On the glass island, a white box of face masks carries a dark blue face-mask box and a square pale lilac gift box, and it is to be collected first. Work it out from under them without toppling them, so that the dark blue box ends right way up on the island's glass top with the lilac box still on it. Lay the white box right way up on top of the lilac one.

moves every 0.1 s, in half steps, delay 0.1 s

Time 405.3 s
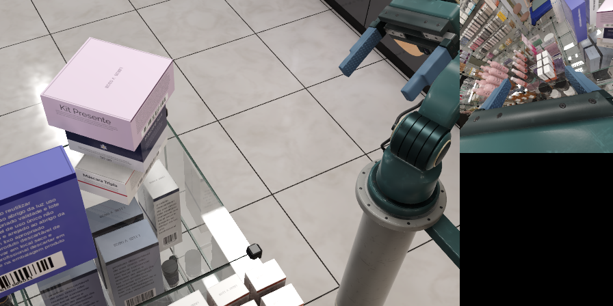C548 R548632400437547437450537578110

hold
R494504502500504500500
R483512506497510499500
R467524513495518497500
R451536518491526497500
R432550525491534497500
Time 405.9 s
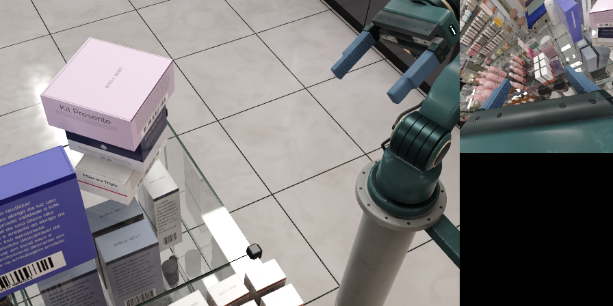C548 R544635402433546442456539581110

R414564533492544496500
R400574540495548497500
R391580547500552500500
R389584548507550502500
R389586548514548504500
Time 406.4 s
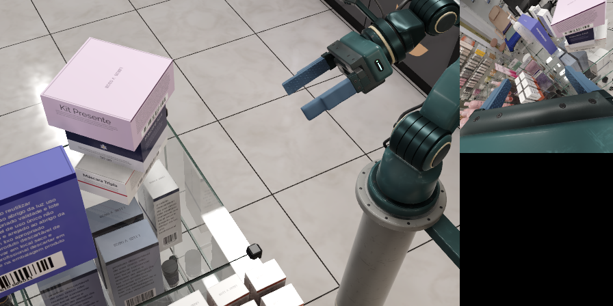C548 R522651410417545468489544589110

R394580548520544504500
R401576546525538504500
R406572542527532506500
R410570539530528507500
R413566536530524507500
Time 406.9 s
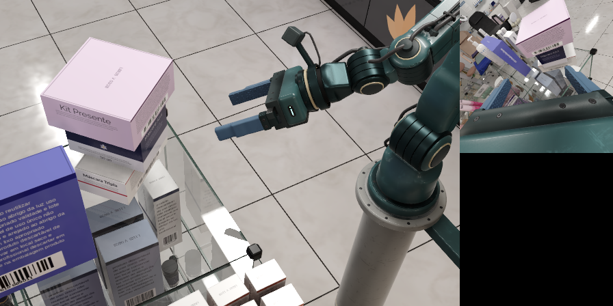C548 R497670421410544504518527595110

R417562534530520507500
R416562532530518509500
R427556529528514508500
R436548524523510507500
R455532517516504505500
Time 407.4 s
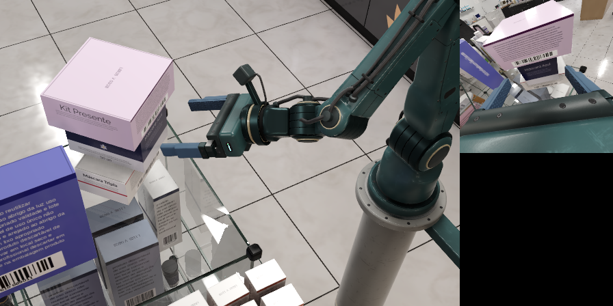C548 R478685429410535527531506595110

R472520511512502504500
R487510504
hold
hold
hold
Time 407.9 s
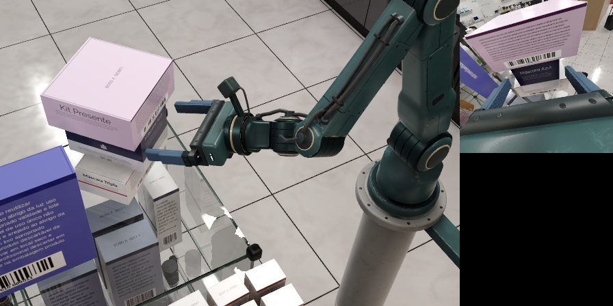C548 R473689430410531531532500595110

R489504504
R475508508
R461514515
R453518518
R449520517
R451520517
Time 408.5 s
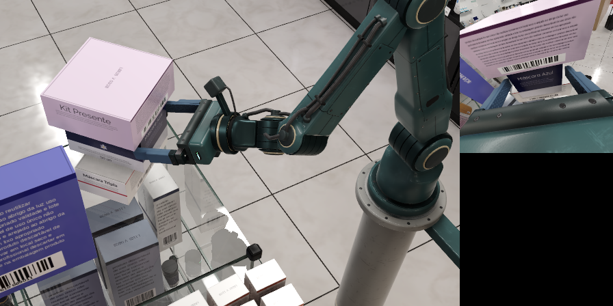C548 R466691433410531531532500595110

R453520516
R454518515
R466512511
R479508507
R492502503
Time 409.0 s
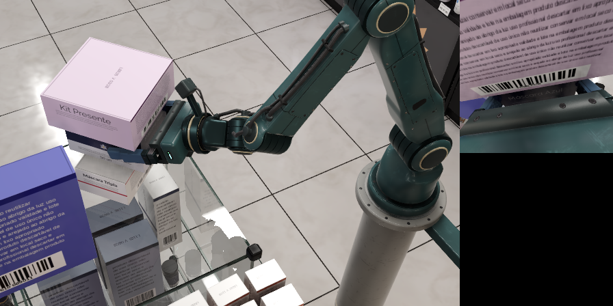C548 R455695436410531531532500595110

hold
hold
R500500500500500500492
hold
hold
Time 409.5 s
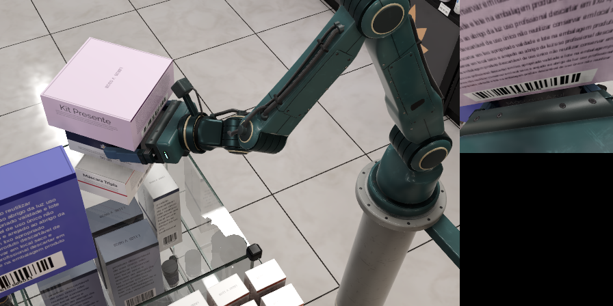C548 R454696437410531531532500595108

R500500500500500500492
hold
hold
R500500500500500500492
hold
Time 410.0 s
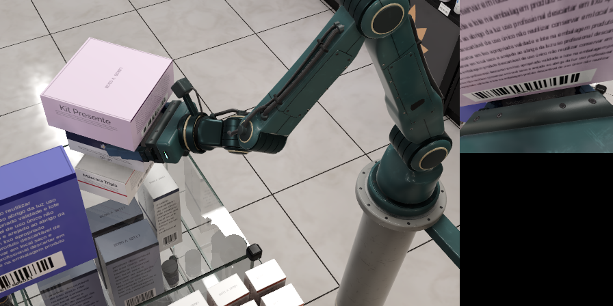C548 R454696437410531531533500595098

R500500500500500500492
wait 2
R504488494
R510474486
R528466463500498500500
R545468440501496502500
R561476423501494502500
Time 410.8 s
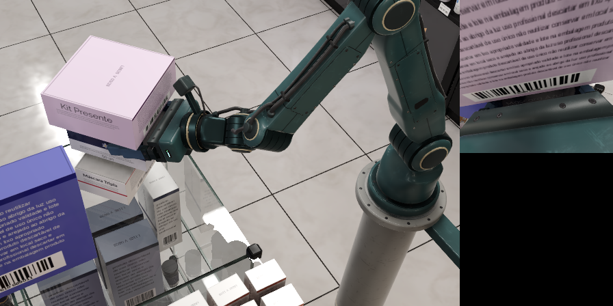C548 R456692434410531531532500595097

R566484419501494502500
R569490418500492500500
R570498420500492500500
R572506419501490502500
R569522422501488502500
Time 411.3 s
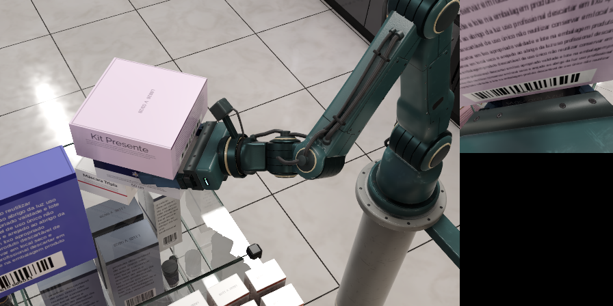C548 R471689417409531526528500596097

R553546432500484500500
R532568445500482500500
R508578461500484500500
R494572477500488500500
R490550491
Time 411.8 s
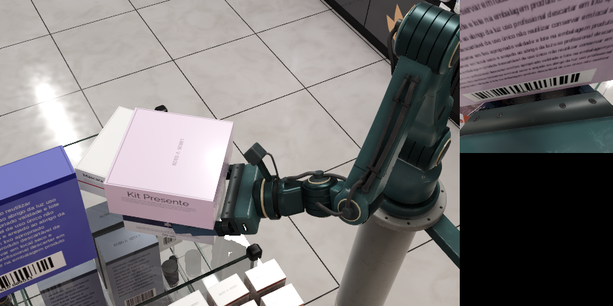C548 R483701400406531514515500599097

R497530497
R500512500
hold
R500498500501500502500
R500498500
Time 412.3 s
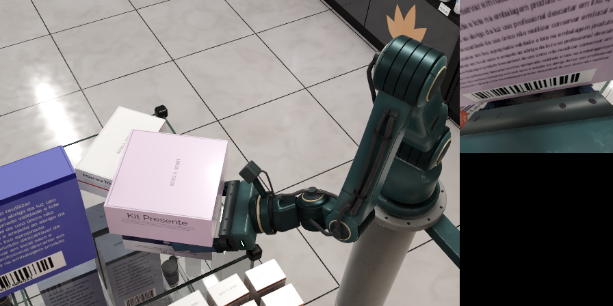C548 R482708398406531512512500599097

hold
hold
R500506500
R500512500
R500514500
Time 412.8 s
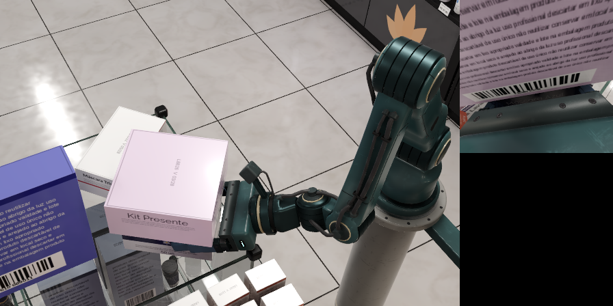C548 R482709398406531512512500599097

R500512500500500500512
hold
hold
hold
hold
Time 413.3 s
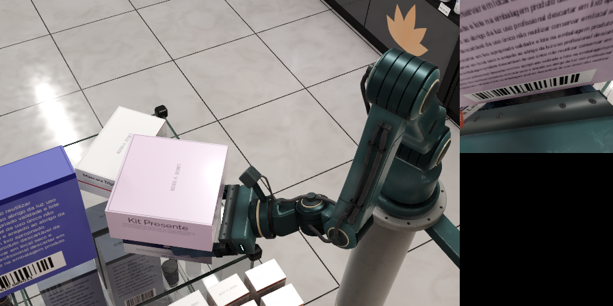C548 R482711398406531512512500599110

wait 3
R510498499500500494500
R522496497498500488500
R543492496497500478500
R559490493496500470500
R571488491496500461500
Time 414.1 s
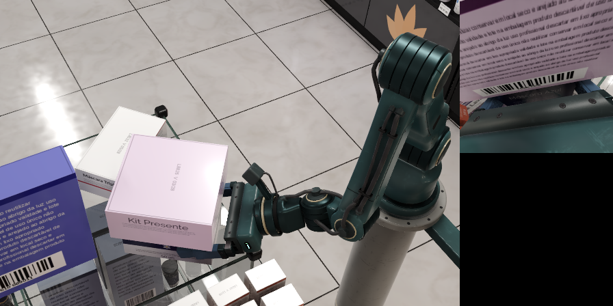C548 R486710398408538511512500599109

R577486491494500458500
R578478493487502460500
R577468495475506464500
R565454506459514472500
R551444514445522480500
